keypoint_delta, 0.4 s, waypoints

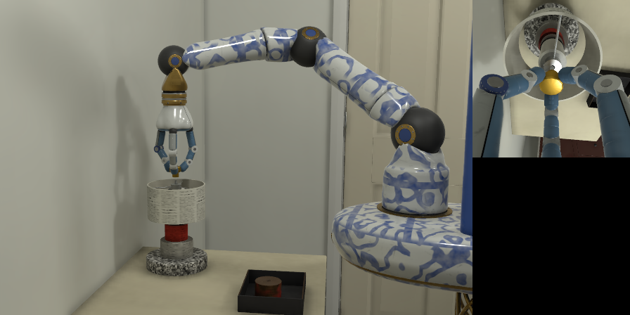R -147 240 1436, 0 100 0, 86 0 -50, 22, tips 0 -17 147, 15 9 146, -19 11 147. Base. Camera 489, 0 15 99, 100 0 0

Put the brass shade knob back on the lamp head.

R501513500512501493486501508t499511495i488494494m515489492
